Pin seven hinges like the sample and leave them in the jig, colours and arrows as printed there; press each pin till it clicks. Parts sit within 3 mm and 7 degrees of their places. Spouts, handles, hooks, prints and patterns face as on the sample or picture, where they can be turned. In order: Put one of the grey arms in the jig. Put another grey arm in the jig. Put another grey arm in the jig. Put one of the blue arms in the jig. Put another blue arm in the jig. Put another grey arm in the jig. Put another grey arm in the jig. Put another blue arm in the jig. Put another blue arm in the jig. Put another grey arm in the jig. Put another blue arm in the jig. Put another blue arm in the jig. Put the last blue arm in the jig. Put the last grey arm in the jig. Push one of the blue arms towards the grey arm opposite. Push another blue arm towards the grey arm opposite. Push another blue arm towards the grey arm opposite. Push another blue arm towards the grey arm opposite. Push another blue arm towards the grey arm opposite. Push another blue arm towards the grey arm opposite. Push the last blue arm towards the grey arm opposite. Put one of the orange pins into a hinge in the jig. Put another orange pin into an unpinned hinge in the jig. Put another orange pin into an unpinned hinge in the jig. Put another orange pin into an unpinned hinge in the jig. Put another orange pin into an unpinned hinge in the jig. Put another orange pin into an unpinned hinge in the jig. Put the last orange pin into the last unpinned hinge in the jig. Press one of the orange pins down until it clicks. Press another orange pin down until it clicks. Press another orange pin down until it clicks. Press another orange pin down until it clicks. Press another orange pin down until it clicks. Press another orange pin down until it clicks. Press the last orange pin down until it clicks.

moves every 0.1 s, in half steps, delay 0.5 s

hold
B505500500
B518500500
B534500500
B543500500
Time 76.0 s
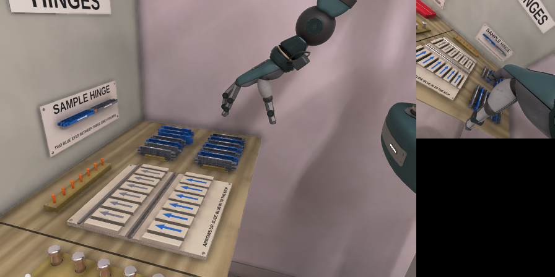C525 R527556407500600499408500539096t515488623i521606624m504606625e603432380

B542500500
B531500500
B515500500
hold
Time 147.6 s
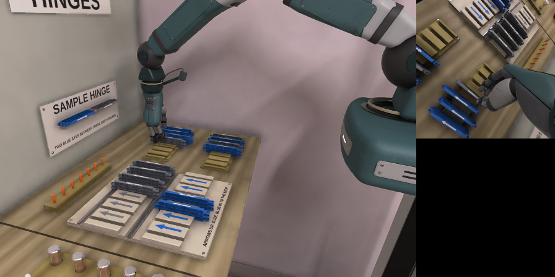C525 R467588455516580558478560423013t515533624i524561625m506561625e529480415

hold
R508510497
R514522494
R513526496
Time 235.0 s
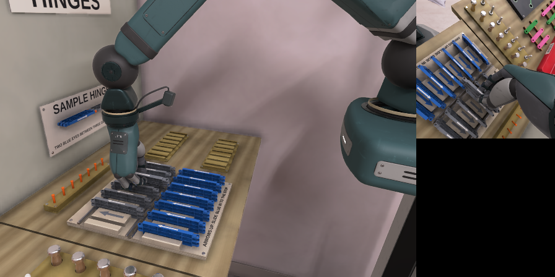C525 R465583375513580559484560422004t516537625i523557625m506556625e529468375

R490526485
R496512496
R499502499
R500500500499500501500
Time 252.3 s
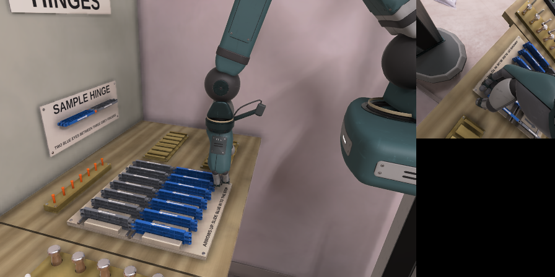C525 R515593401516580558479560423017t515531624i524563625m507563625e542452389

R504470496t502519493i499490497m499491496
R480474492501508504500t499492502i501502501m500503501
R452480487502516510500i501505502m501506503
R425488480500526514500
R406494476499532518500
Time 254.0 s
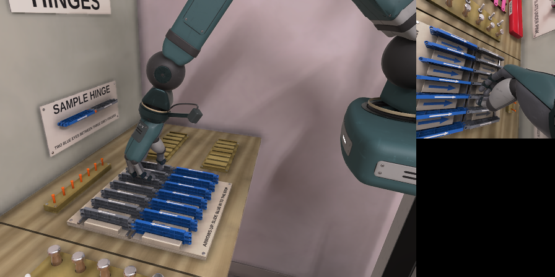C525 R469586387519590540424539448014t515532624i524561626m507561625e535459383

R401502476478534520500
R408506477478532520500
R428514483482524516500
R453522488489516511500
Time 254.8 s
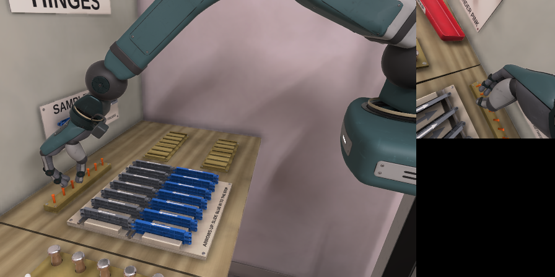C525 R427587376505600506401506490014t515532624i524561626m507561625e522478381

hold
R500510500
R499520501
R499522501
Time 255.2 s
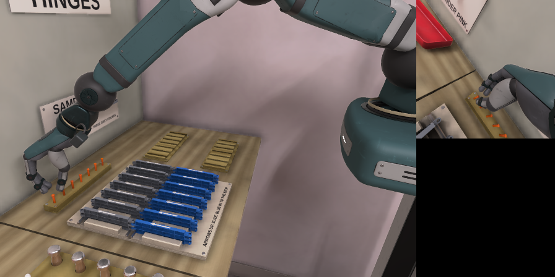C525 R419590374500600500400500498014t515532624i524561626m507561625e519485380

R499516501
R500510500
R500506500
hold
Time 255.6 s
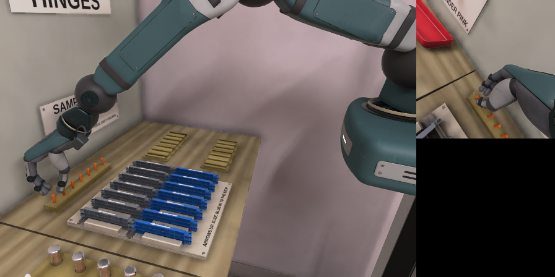C525 R420591374500600500400500497014t515532624i524561626m507561625e519485380

hold
hold
R500500500t500505500i500495500m500495500
hold
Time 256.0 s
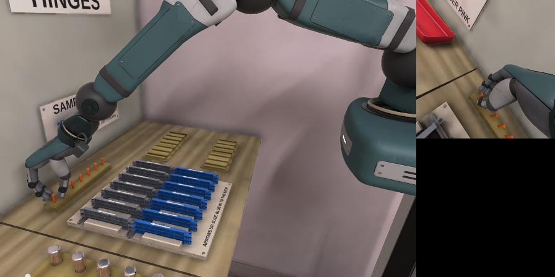C525 R419594374500600500400500497014t515532624i524561626m507561625e518488380

Rt500505500i500494500m500495500
Rt500504500i500494500m500495500
Rt500504500i500494500m500495500
Rt500504500m500495500
Rt500501500m500499500
R500498500t500502499i499498499m499499499
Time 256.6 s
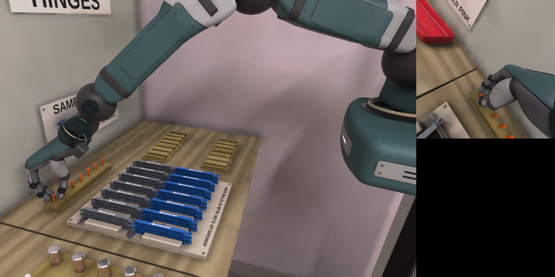C525 R419595374500600500400500497007t515536624i524557626m507558625e518488380

R500496500i499498499
R500492500t500505499i499496499m500497499
R500486500
R500482500
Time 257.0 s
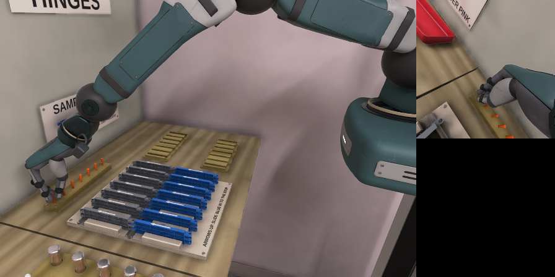C525 R419595374500600500400500497000t515539625i524552626m507553626e518488380

R501476501
R501472501
R506460497
R514450494
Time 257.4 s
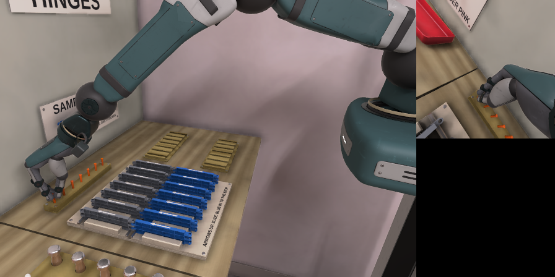C525 R419594374500600500400500497000t515540624i524550626m506552625e518488380

R537448485500498500500
R569460475500496500500
R590476468500494500500
R598490462500492500500
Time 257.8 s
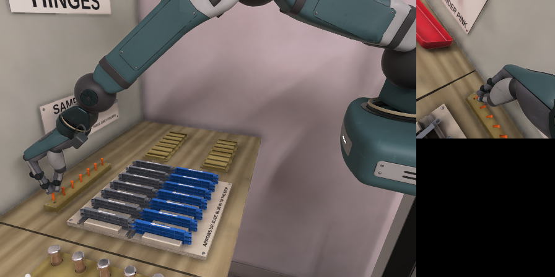C525 R419589374500600500400500497000t515540625i524549625m507552626e519485380

R598500462500492497500
R600502460500492497500
R601502462500490500500
R598504462500490500500
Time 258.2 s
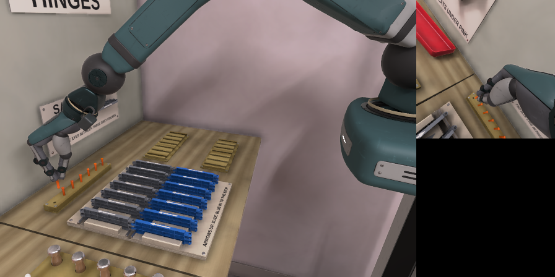C525 R427580371500600500400500496000t515540625i524549625m507552626e525473379

R582510468500492497500
R556520477500494497500
R531520485
R517516491
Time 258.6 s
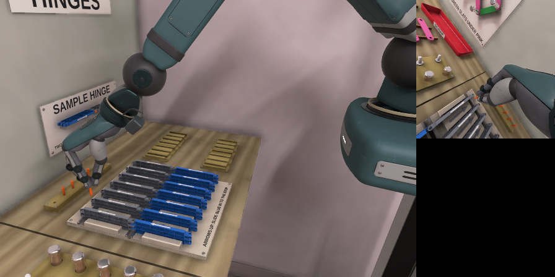C525 R448578363500600500400500490000t515540625i524549625m507552626e535460376

R508508494
hold
R501500499500500500500
hold
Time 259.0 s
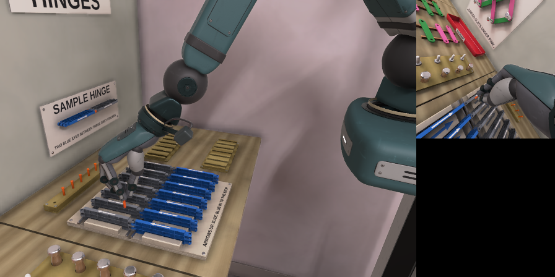C525 R465580357499600500401499484000t515540625i524549625m507552626e541454373

hold
hold
hold
hold
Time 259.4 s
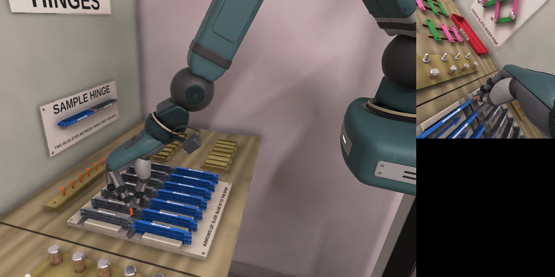C525 R467583356500600500401500484000t515540625i524549625m507552626e540455372

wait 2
R501510501
R504518501
R501518501
R501512501
R499508501
R496508501
R497508500
hold
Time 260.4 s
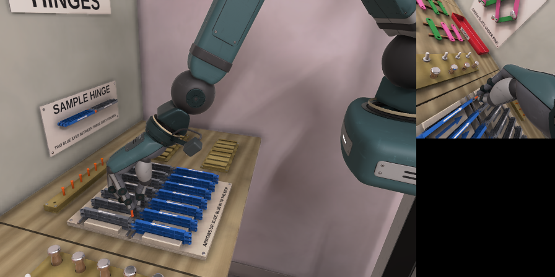C525 R467584356500600500401500484000t515540625i524549625m507552626e539456372

R501502501
hold
hold
hold
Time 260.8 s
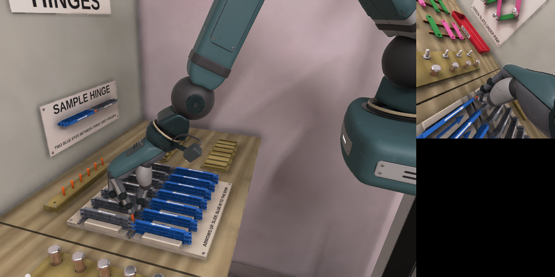C525 R467587356500600500401500484000t515540625i524549625m507552626e538457372

R501500499
R501502499
R501504499
R500508500
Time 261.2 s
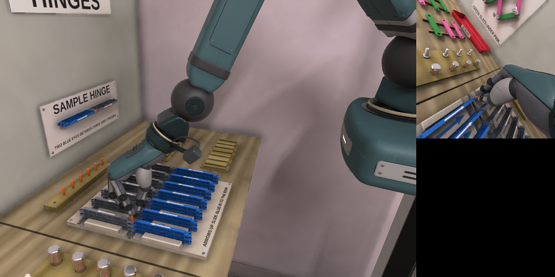C525 R467587356500600500401500484000t515541625i524548625m507552626e537458372

R500508500
R500508500
hold
hold
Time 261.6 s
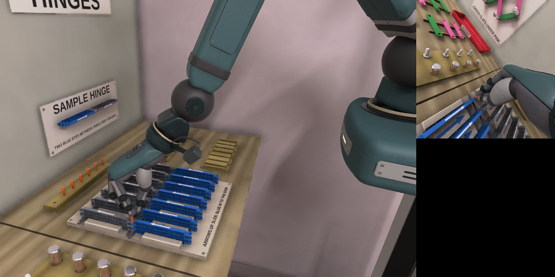C525 R467588356500600500401500484000t515541625i524548625m507551626e537458372

R500502500
hold
hold
Rt500500499i500503501m500502500
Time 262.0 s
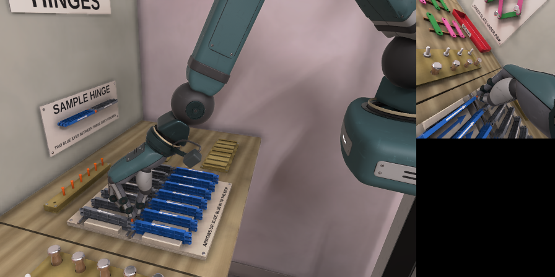C525 R467589356500600500401500484000t515541625i524548625m507551625e536459371

Rt500495500i501511502m500507500
Rt500491500i500508500m500510500
Ri500512499m500509500
Ri500510499m500508501
Ri500508499m500503500
Ri500502500
Ri500499500m500499500
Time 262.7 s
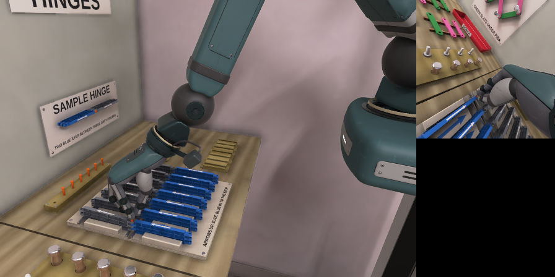C525 R467589356500600500401500484000t515540624i524551626m507553625e536459371

hold
R500496500m500499500
R500488500
R497478503
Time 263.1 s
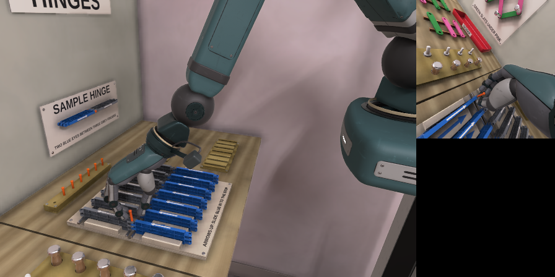C525 R467590356500600500401500484016t515532624i524563625m507563625e536459371

R480474512500502500500
R458478523500506500500
R434486536500508500500
R419494546500510500500
R412498551500512500500
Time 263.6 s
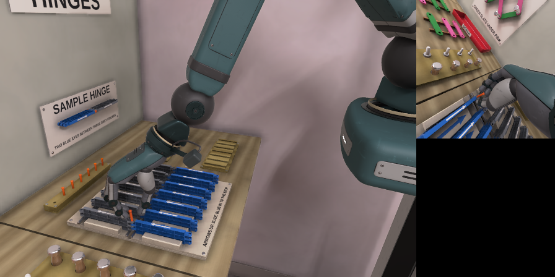C525 R467589356500600500401500484015t515532624i524562625m507562625e537458371

R410500552500512500500
R409500551500510500500
R409500551501510501500
R412504551500508503500
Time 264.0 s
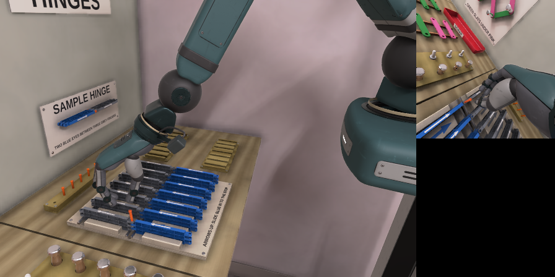C525 R459584360500600500401500487015t515532624i524562625m507562625e536458374

R417512548500508503500
R440522536
R465530522500504500500
R485522510
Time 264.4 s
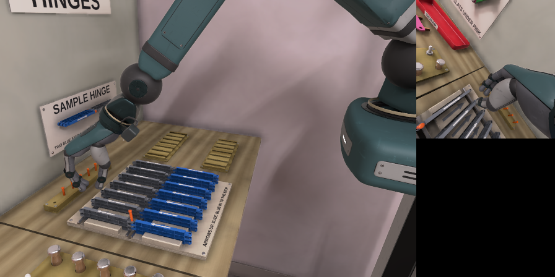C525 R440584371501600500400501495015t515532624i524562625m507562625e529467379

R493512504
R497504503
hold
hold
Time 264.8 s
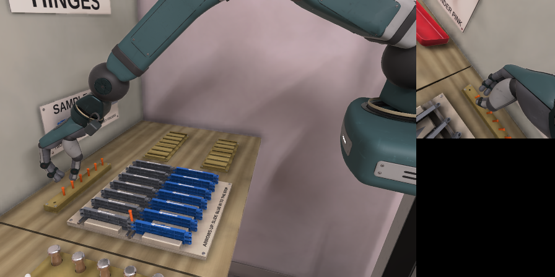C525 R424586380500600500400500501015t515532624i524562625m507562625e522479383

hold
R500510500
R500520500
R501522501
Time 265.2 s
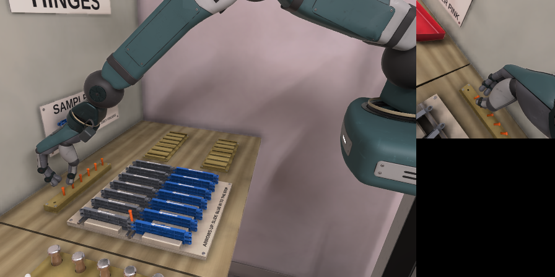C525 R422590381501600500400501502015t515532624i524562625m507562625e520483383

R501518501
R500512500
R500506500
R500502500
hold
